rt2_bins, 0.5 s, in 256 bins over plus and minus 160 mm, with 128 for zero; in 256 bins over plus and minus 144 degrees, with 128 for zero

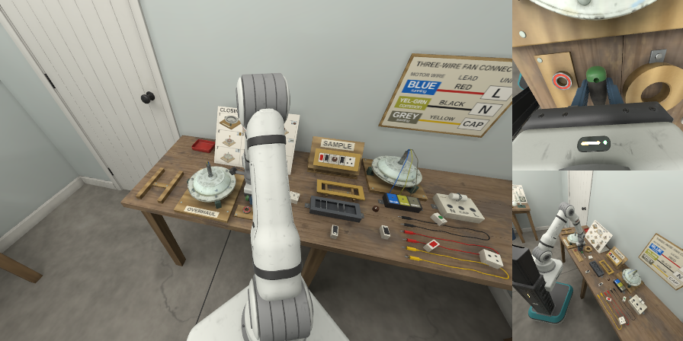R 473 -217 2, 0 -1 -100, 66 -75 0, 32. Base. Head -35 43. Camera -8 103 706, 60 -42 -68, -57 -82 0

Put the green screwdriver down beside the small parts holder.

0 128 128 125 128 128 128 188 128 128 128 128 128
